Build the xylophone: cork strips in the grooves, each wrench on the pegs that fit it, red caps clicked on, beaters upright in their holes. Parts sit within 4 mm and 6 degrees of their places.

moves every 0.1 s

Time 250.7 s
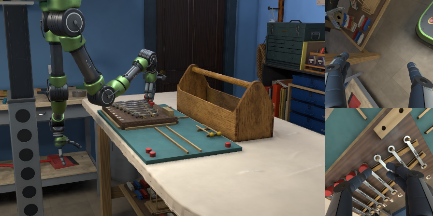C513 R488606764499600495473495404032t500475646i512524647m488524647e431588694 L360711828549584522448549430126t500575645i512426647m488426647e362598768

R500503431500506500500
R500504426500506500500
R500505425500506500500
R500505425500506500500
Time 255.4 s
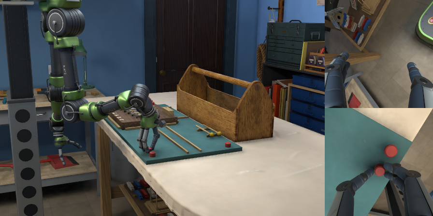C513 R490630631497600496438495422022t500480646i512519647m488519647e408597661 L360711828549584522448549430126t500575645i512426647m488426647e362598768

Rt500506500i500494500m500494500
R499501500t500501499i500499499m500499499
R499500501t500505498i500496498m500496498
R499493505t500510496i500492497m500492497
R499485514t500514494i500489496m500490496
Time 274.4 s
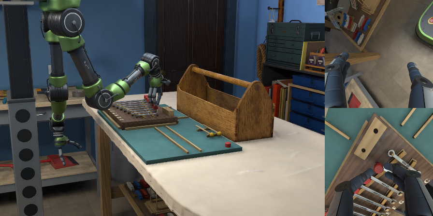C513 R495609753497600495455495411024t500479645i512519647m488521647e430590688 L360711828549584522448549430126t500575645i512426647m488426647e362598768

R492486486i500502500
R491493485
R493499487
R495504491
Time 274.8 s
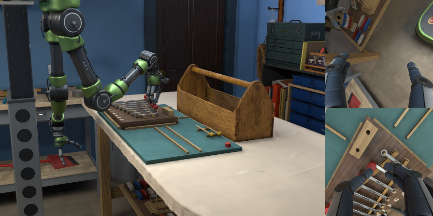C513 R492607749497600495455495411025t500478645i512521647m488521647e429591687 L360711828549584522448549430126t500575645i512426647m488426647e362598768

R498507495
R499509498
R499512498
R499515498
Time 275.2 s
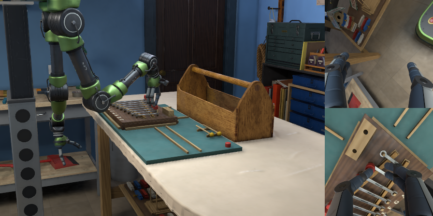C513 R492609749497600495455495411025t500478645i512521647m488521647e427592685 L360711828549584522448549430126t500575645i512426647m488426647e362598768

R499517498
R499519498
R498518497t500497502
R498515497t500496503
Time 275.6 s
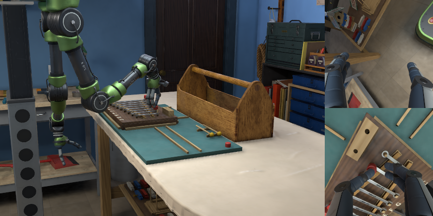C513 R493611749499600497455497411022t500482643i512521647m488521647e426592685 L360711828550584522448549430126t500575645i512426647m488426647e362597768

R498506496t500494504
R498496496t500493505
R498489496t500492505
R498484497
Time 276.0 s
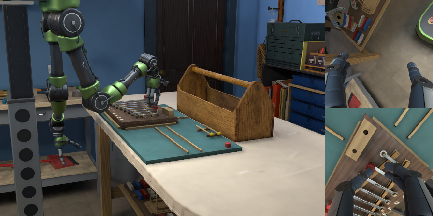C513 R492609748498600496455495411027t500476647i512521647m488521647e427592685 L360711828549584522448549430126t500575645i512426647m488426647e362598768

R499484499t500495502
Rt500501499
R498494499t500503498
hold
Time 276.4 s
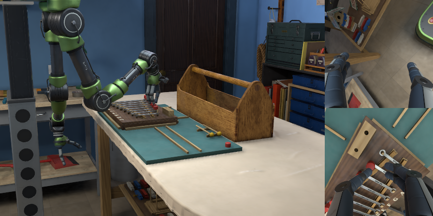C513 R492606748497600495455495411027t500477646i512521647m488521647e428591686 L360711828549584522448549430126t500575645i512426647m488426647e362598768

hold
Rt500501499
R503500495t500498500i500503500m500503500
R509500488500502499500t500497500
R518500476500504499500m500503500
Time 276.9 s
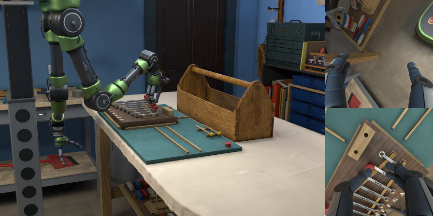C513 R494606747498600495454495411030t500476646i512523647m488523647e429591686 L360711828549584522448549430126t500575645i512426647m488426647e362598768

R529501463500506500500
R538503453500508500500
R544504446500509500500
R546504443500510500500
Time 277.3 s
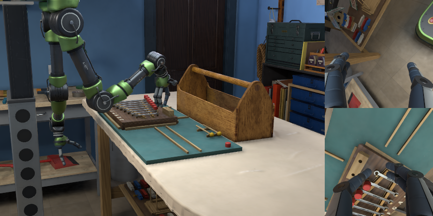C513 R505607733497600496447495416032t500475646i512524647m488524647e432591682 L360711828549584522448549430126t500575645i512426647m488426647e362598768

R547505442500510500500
R546505442500511500500
R546505442500511499500
R547505442500511499500
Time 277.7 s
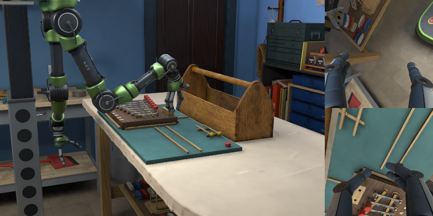C513 R520609715496600496437495422032t500475646i512524647m488524647e437590678 L360711828549584522448549430126t500575645i512426647m488426647e362598768

R547506442500510499500
R547506442499510500500
R547506442499510500500
R547506442499510499500
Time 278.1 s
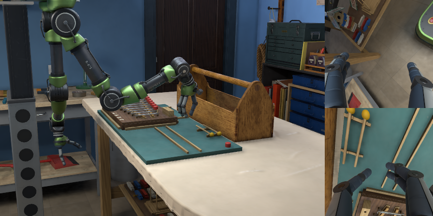C513 R536611697495600496429494430032t500475646i512524647m488524647e446587673 L360711828549584522448549430126t500575645i512426647m488426647e362598768

R546507442500511499500
R546507442500511499500
R546508442500511499500
R547508442500510499500
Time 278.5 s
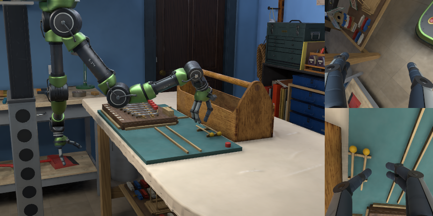C513 R551613679495600497421495439032t500475646i512524647m488524647e455582667 L360711828549584522448549430126t500575645i512426647m488426647e362598768

R547509443499510499500
R546510443499510499500
R545511444499510499500
R541512449500509499500
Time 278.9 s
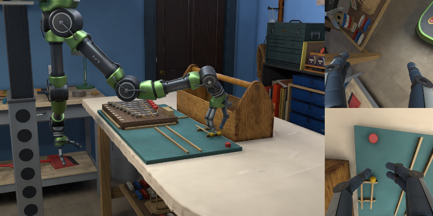C513 R566617661495600497415494448032t500475646i512524647m488524647e466573660 L360711828549584522448549430126t500575645i512426647m488426647e362598768

R534512457500508499500
R525511468500506499500
R517509478500504499500
R510507486
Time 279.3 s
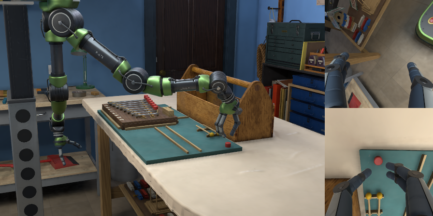C513 R574621651495600498412495453032t500475646i512524647m488524647e475563655 L360711828549584522448549430126t500575645i512426647m488426647e362598768

R505506493
R502504497
R500502499500501500500
hold
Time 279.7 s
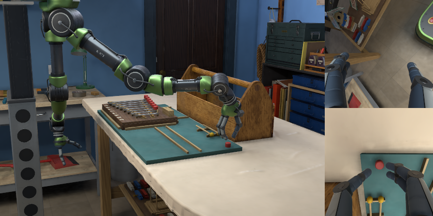C513 R575622649495600498411495454032t500475646i512524647m488524647e477561654 L360711828549584522448549430126t500575645i512426647m488426647e362598768

hold
hold
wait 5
R498499502
hold
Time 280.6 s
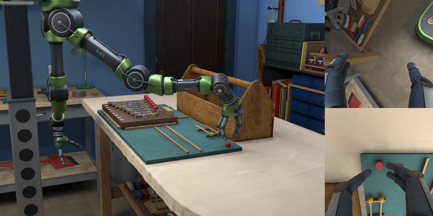C513 R575622649495600498411495454032t500475646i512524647m488524647e477561654 L360711828549584522448549430126t500575645i512426647m488426647e362598768

hold
hold
hold
R499507500
R499515499
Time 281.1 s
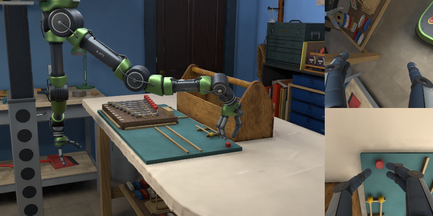C513 R575623650495600498411495454032t500475646i512524647m488524647e477561654 L360711828549584522448549430126t500575645i512426647m488426647e362598768

R499520499
R499518499t500505500i500495500m500496500
R499513500t500506500i500494500m500495500
R499508500t500506500m500495500
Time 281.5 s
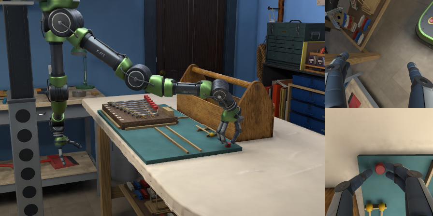C513 R575629650495600498411495454026t500478646i512521647m488521647e477559654 L360711828549584522448549430126t500575645i512426647m488426647e362598768

R498504500t500506500i500494500m500495500
Rt500506500i500494500m500495500
Rt500501500i500494500m500495500
R498499501t500504498i500497498m500498499
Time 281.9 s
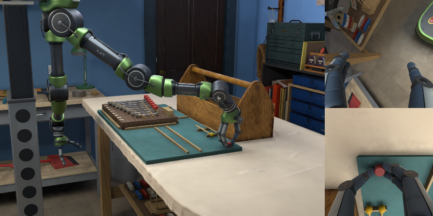C513 R575630650495600498411495454018t500482646i512516648m488517647e478559654 L360711828549584522448549430126t500575645i512426647m488426647e362598768

R495493505499499500500t500509496i500494497m500495498
R491485511500498500500t500514494i500491496m500492497
R480479524500495499500t500514494i500490496m500491496
R468477536500493500500t500513495m500490496
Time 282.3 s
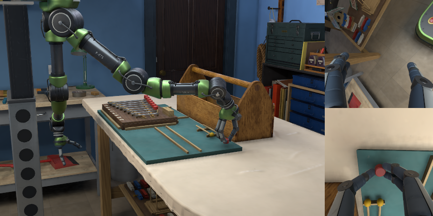C513 R572626654496600498413495452015t500484645i512516647m488517646e475563655 L360711828549584522448549430126t500575645i512426647m488426647e362598768

R458479548500491500500i500489496
R452480554500490500500t500512496
R450484557500489500500
R449485559500488501500
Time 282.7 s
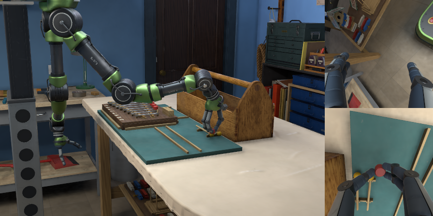C513 R558620670497600497418495442015t500484645i512516647m488517646e462577662 L360711828549584522448549430126t500575645i512426647m488426647e362598768

R449487559500488501500
R450488559500488501500
R450489559500489501500
R449490559500489501500
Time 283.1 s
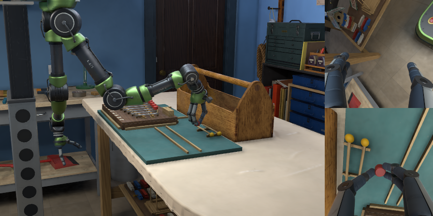C513 R543617689497600496426495433015t500484645i512516647m488517646e451584669 L360711828549584522448549430126t500575645i512426647m488426647e362598768

R449490559501488501500
R449491559501488500500
R450491559501488500500
R450491558500489500500
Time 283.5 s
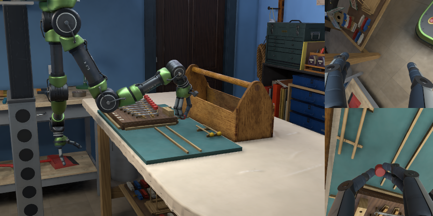C513 R529614705497600496434495425015t500484645i512516647m488517646e441589674 L360711828549584522448549430126t500575645i512426647m488426647e362598768

R449492558500489501500
R449492558500489501500
R450493558501488501500
R451493557501489501500
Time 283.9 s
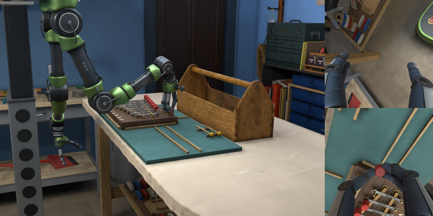C513 R511612726498600495446495416015t500484645i512516647m488517646e434591679 L360711828549584522448549430126t500575645i512426647m488426647e362598768

R457494550501490500500
R463495542500492500500
R473497530500494500500
R480498521500495501500
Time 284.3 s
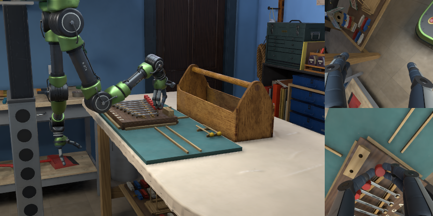C513 R500610740498600495453494412015t500484645i512516647m488517646e430592682 L360711828549584522448549430126t500575645i512426647m488426647e362598768

R488499513
R492499507
R496499504501499500500
hold
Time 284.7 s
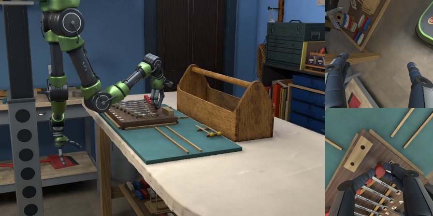C513 R498610743498600495455494411015t500484645i512516647m488517646e429592684 L360711828549584522448549430126t500575645i512426647m488426647e362598768

hold
hold
R499500498
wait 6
R500500498
hold
hold
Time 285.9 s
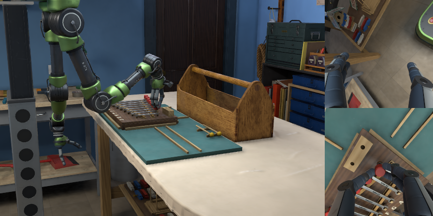C513 R498610742498600495455495411015t500484645i512516647m488517646e429592683 L360711828549584522448549430126t500575645i512426647m488426647e362598768

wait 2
R499500498
R499502498
R499503498
R499504498
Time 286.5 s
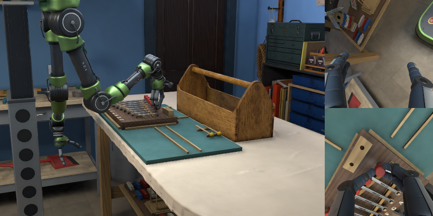C513 R498611742498600495455495411015t500484645i512516647m488517646e428592683 L360711828549584522448549430126t500575645i512426647m488426647e362598768

R499505499
R499506499t500508497i500492497m500492497
R499506499t500503499i500497499m500497499
R499505499t500499500i500501500m500501500
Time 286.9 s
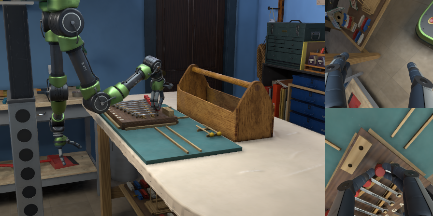C513 R498613742498600495455495411016t500483645i512516647m488517646e428592682 L360711828549584522448549430126t500575645i512426647m488426647e362598768

Rt500498500i500502500m500502500
R500500499t500497500i500503500m500503500
R499491499i500503500m500503500
R499483498
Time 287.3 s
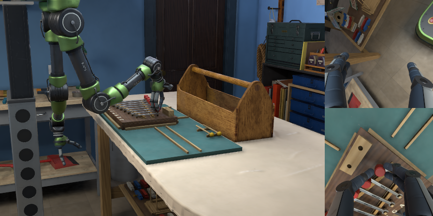C513 R498613742498600495455495411022t500480645i512519647m488520646e428592682 L360711828549584522448549430126t500575645i512426647m488426647e362598768

R497478494t500498500i500502500m500501500
R495480489
R492486485
R491493484
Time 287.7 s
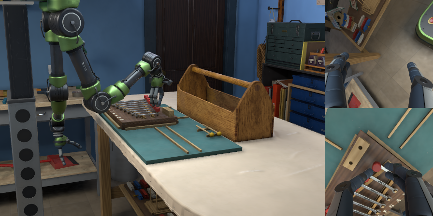C513 R497607740498600496455495411025t500479645i512521647m488521646e428592682 L360711828549584522448549430126t500575645i512426647m488426647e362598768

R493499487
R495504491
R498507495
R499510497
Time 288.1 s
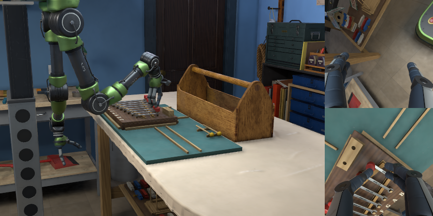C513 R495607737498600496455495411025t500478645i512521647m488521646e426593680 L360711828549584522448549430126t500575645i512426647m488426647e362598768

R499512498
R499515499
R499516499
R499519498t500498501
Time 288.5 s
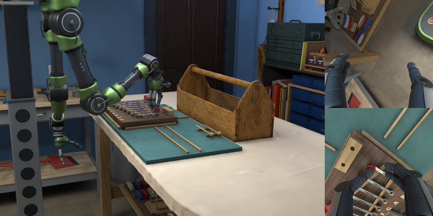C513 R495610737498600496455496411024t500480644i512521647m488521646e425593680 L360711828549584522448549430126t500575645i512426647m488426647e362597768

R498519497
R498516496t500494503
R498506496t500493504
R498496496t500492505
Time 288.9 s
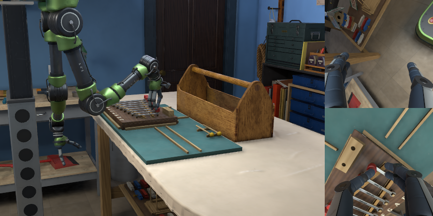C513 R495611737500600498455498411022t500482643i512521647m488521646e424594679 L360711828550584522448549430126t500575645i512426647m488426647e362597768

R499489496t500491505
R499484498
R499485499t500494502
Rt500501499
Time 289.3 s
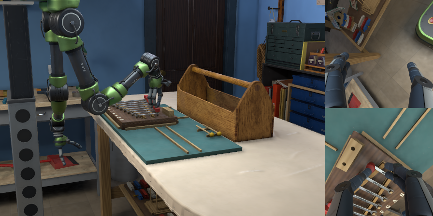C513 R495607736498600496455495411030t500474648i512521647m488521646e426593680 L360711828549584522448548430126t500575645i512426647m488426647e362598768

R498494499t500504498
hold
hold
hold
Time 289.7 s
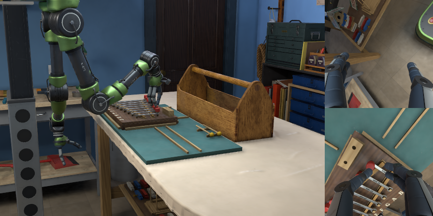C513 R495606736498600495455495411027t500477646i512521647m488521646e427593681 L360711828549584522448549430126t500575645i512426647m488426647e362598768

R506500494500502500500t500502499i500499499
R514501488500505500500t500505498i500496499m500497499
R527502479501510500500t500504500i500497500m500497500
R537504471501513499500t500502500i500499500m500498500
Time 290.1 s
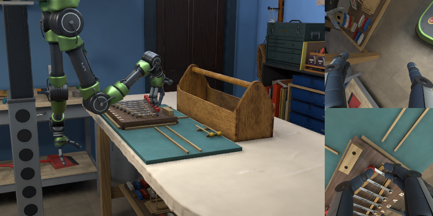C513 R498606734497600496452495413021t500481645i512519646m488519646e428592680 L360711828549584522448549430126t500575645i512426647m488426647e362598768

R547506465501517499500t500506498i500495499m500495499
R553507461501518499500t500501500i500499500m500499500
R556508458501520499500t500505499i500496499m500497499
R556509457501520499500t500499501i500500501m500500501
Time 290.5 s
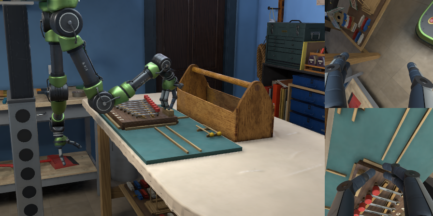C513 R514608723497600497436496423015t500484644i512516646m488517646e434591679 L360711828549584522448549430126t500575645i512426647m488426647e362598768

R556510457501520498500t500504499i500496499m500496499
R556511457501520498500t500497501i500502501m500501501
R556512458501520498500
R556513458500520498500
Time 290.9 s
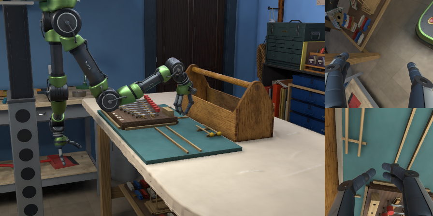C513 R532612710498600499421498439015t500484645i512516646m488516646e443588676 L360711828549584522448549430126t500575645i512426647m488426647e362598768

R553515460500519498500
R550516462500517498500
R542515468500515498500
R533514474500512498500
